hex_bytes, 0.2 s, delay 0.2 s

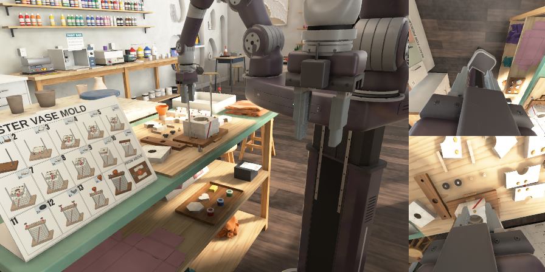R -82 279 1273, 0 100 0, 60 0 80, 38. L 171 152 424, 1 100 1, -75 0 66, 42. Base. Camera 1307, -1 34 94, 100 3 0

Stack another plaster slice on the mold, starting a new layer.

8068148058008008009847EA8097F78018078008D466F68F848
